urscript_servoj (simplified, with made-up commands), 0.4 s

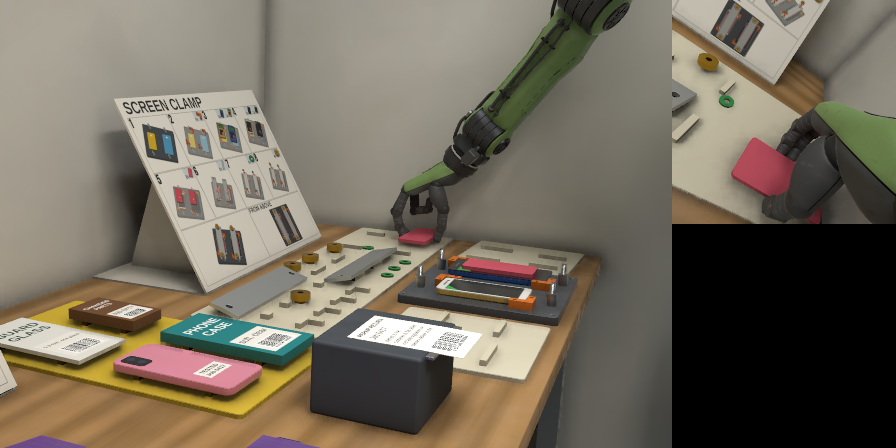R joints -33 48 47 4 81, 127 -654 22, 1 -3 -100, 67 -74 3, 48, tips 15 13 124, 23 75 125, 7 76 125, -10 41 62. Torso joints 903. Base. Camera 849 687 345, -38 -90 -20, -93 38 4
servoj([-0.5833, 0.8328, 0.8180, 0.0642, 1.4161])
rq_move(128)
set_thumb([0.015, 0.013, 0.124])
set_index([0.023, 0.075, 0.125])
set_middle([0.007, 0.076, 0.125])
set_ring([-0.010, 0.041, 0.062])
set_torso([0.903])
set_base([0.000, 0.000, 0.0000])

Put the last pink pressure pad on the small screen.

servoj([-0.6320, 0.8611, 0.8819, 0.0304, 1.4602])
rq_move(168)
set_thumb([0.016, 0.022, 0.124])
set_index([0.023, 0.071, 0.125])
set_middle([0.007, 0.070, 0.124])
set_ring([-0.010, 0.042, 0.058])
set_base([0.000, 0.000, 0.0004])
